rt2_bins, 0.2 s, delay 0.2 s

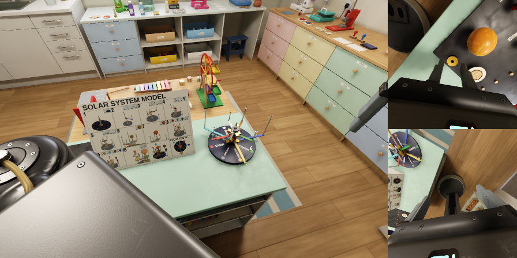R 441 -120 471, 0 0 -100, 0 -100 0, 110. L 6 504 55, 0 0 -100, 9 100 0, 39. Base. Head 36 48. Camera 114 47 683, 54 39 -74, 59 -81 0

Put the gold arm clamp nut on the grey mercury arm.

0 128 128 128 128 128 128 0 127 128 118 128 128 142 165 128 128 128 128 128
